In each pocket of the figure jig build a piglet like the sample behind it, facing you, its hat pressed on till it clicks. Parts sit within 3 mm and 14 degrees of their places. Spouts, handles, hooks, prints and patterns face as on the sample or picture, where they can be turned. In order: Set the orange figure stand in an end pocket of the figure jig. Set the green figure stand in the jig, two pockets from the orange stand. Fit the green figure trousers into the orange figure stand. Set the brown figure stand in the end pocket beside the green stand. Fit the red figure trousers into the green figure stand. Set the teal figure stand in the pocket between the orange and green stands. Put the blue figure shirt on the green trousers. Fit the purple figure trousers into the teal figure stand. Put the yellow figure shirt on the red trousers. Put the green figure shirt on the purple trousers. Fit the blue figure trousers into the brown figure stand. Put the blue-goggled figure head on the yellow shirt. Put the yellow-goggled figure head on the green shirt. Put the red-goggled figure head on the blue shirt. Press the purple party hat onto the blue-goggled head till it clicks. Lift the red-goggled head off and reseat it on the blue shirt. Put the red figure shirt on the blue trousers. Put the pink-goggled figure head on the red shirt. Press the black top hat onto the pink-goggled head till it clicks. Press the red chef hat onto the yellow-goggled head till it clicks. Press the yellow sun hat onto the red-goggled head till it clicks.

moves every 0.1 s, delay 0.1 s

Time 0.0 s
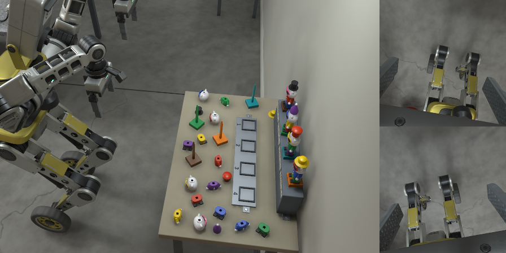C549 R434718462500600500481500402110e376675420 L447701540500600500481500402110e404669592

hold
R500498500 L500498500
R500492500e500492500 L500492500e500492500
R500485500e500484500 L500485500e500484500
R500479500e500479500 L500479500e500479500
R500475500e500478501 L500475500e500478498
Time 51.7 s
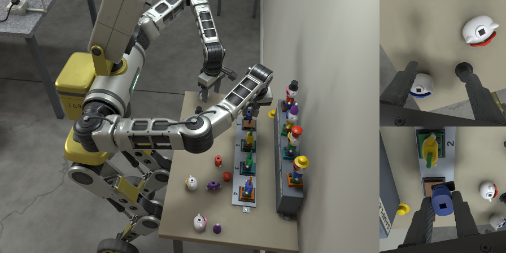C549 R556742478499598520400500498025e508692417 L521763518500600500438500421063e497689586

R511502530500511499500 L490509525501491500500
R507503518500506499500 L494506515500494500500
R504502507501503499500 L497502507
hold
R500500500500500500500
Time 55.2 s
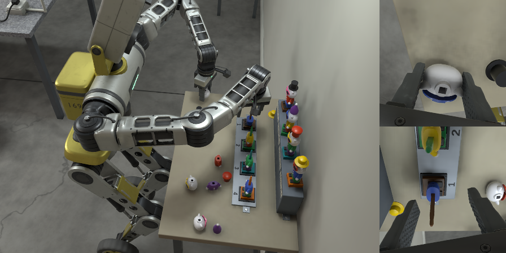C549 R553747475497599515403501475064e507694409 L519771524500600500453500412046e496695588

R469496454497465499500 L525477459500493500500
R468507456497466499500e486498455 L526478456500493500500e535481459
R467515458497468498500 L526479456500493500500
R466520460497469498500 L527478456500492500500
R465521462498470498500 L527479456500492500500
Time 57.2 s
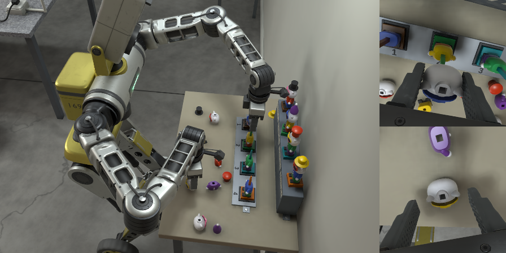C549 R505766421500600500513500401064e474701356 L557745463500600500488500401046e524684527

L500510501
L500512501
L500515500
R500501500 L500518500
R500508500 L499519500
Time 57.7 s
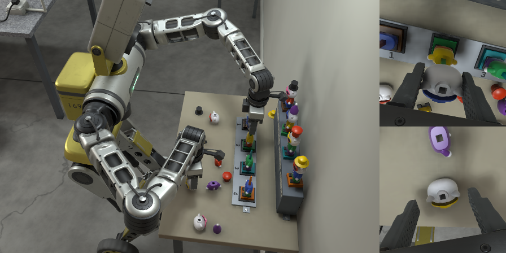C549 R505766421500600500513500401064e474701356 L557752463499600501488500401046e525687527

R500515500 L499518500
R500520500 L500514500
R500520500 L500509500
R499516500500501500500e503504503 L500505500
R499511500
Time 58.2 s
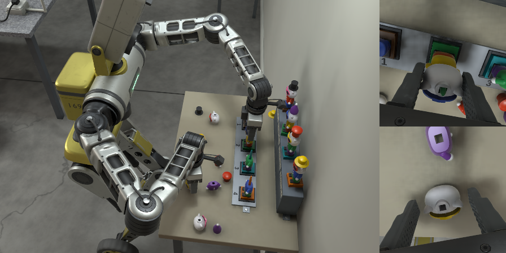C549 R504776421500600500512500401064e475705357 L557759463500600501488500401046e526691527

R500506500
R500503500500500500478 L500501500500500500514
L500500500
R500499500 L500499500
L500493500
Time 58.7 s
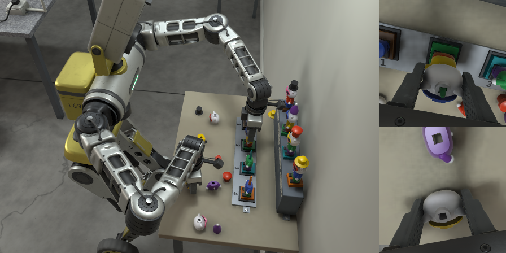C549 R504777421500600500512500401047e475706357 L557759463500600500488500401046e526691527

R500498500 L500485500
R501494501500500500494 L499474501500501499500e497484502
R503488501 L497467503500503499500e496481505
R508479503500501500500 L493470508499510498500e495481515
R515472505500502500500 L488481514499517496495
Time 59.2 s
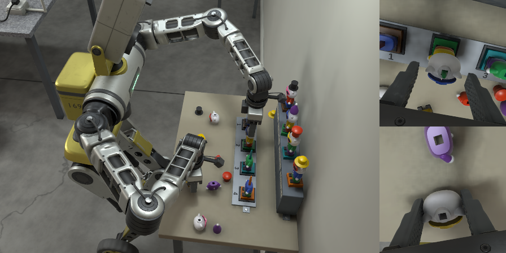C549 R505774421500600500512500401046e476703357 L556747464501600500484500401060e524683530

R526470509500504500500 L482497520498524494500
R536471511500505500500 L478510524497530494500
R540472513500506500500 L477518526496532494500
R541473514500506500500 L476520526495532494500
R541474513500506500500 L475521526495533494500e487511546
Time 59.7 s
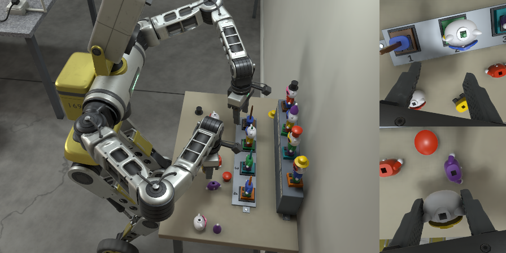C549 R522758427499600500503500400046e486697366 L545750476511599491438500421055e520685552

R541474513500506499500 L475521526494533495500e484513545
R541475514500506499500 L475521526493533496500e481519544
R541478514500506499500 L475521526493532497500e478521542
R539486513500505500500 L477520525494530498500e477518536
R536494511500505500500 L480517521494527499500
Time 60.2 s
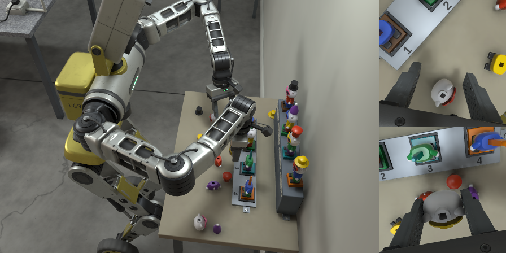C549 R544745434500600500492500400046e497692382 L532761490508596473404500471055e510694575

R526499508500504499500 L485512515495520499500
R516501505 L491508509497512500500
R507502501 L496503504499505500500
L499501501
hold
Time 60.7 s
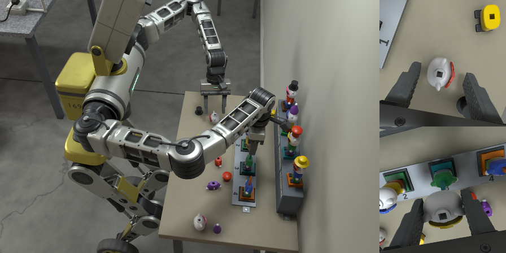C549 R554745437500600500488500401046e501692388 L526765496502594466400500496055e504698582

hold
R500503500 L500508500
R500507500 L500516500
R501510500 L500520500
R500512500 L501520500
